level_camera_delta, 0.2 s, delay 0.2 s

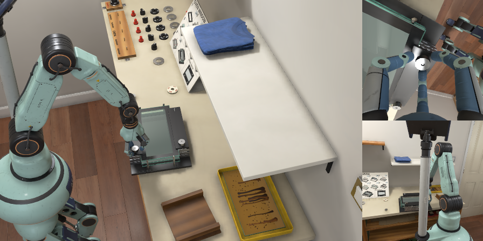R -233 1400 1152, 0 100 0, -100 0 -8, 37, tips 0 -27 147, 23 13 146, -23 13 146. Base. Camera 1491, -2 73 68, 100 3 0

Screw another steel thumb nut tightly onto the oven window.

R500500500500501500490t500505500i496498500m504498500 B500500500
